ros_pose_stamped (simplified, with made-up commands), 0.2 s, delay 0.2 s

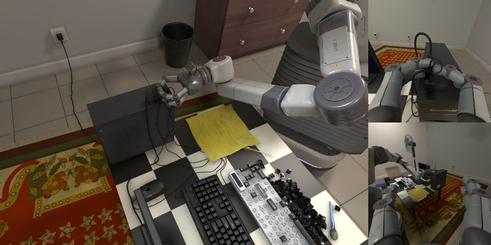R 651 -38 490, -28 96 -7, 96 28 3, 126, tips 0 -75 146, 12 74 147, -12 74 147. L 503 668 282, 50 85 -14, 86 -51 1, 4, tips 0 14 128, 12 -2 131, -12 -13 130. Camera 170 1085 839, 29 -53 -80, -84 -54 5
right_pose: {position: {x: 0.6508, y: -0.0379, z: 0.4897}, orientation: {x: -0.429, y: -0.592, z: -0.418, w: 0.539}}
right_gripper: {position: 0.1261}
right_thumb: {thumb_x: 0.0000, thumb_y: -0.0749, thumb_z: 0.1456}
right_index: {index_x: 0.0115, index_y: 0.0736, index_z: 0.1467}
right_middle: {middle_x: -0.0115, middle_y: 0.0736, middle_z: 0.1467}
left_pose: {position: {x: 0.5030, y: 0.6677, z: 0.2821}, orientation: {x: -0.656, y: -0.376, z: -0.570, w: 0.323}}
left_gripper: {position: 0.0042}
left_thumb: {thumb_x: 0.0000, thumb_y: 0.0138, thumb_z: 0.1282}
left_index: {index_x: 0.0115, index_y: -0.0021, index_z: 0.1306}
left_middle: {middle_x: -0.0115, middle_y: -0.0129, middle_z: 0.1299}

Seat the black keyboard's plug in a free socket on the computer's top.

right_pose: {position: {x: 0.6503, y: -0.0382, z: 0.4894}, orientation: {x: -0.429, y: -0.592, z: -0.418, w: 0.539}}
left_pose: {position: {x: 0.5018, y: 0.6680, z: 0.2834}, orientation: {x: -0.655, y: -0.376, z: -0.571, w: 0.323}}
left_gripper: {position: 0.0400}
left_thumb: {thumb_x: 0.0000, thumb_y: 0.0308, thumb_z: 0.1312}
left_index: {index_x: 0.0115, index_y: -0.0284, index_z: 0.1301}
left_middle: {middle_x: -0.0115, middle_y: -0.0295, middle_z: 0.1306}
